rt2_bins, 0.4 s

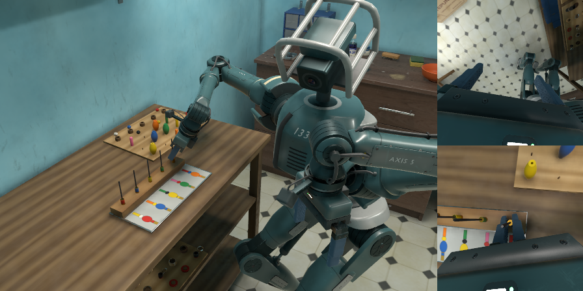R 397 -327 60, 42 -28 -87, -55 -83 0, 11. L 270 379 281, 0 0 -100, 0 -100 0, 110. Base. Camera 611 828 822, -27 -80 -53, -94 33 -2

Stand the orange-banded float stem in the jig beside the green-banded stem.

0 128 128 120 128 128 128 255 128 128 128 128 128 128 0 128 128 128
